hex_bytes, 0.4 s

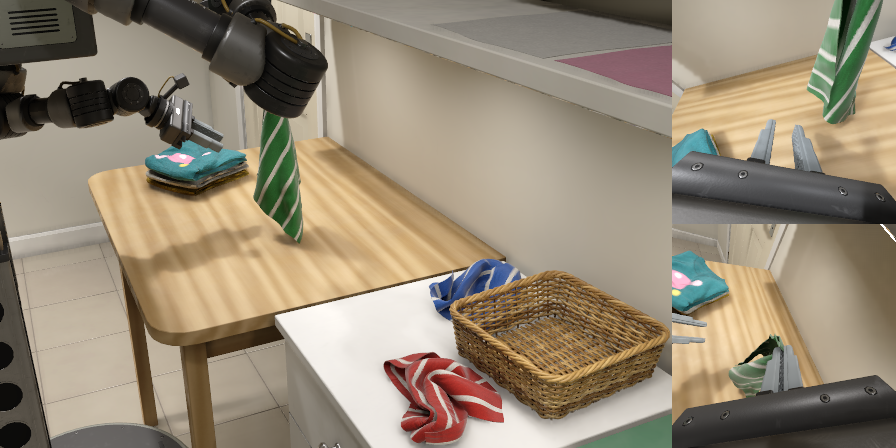R -142 352 1516, 35 60 72, 79 -60 12, 2. L -269 507 1600, 78 56 28, 9 34 -94, 24. Camera 691, -1 40 91, 100 2 0

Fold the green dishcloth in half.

8117FC809800800800F3D8AD97C8B584C8AC4E0C71
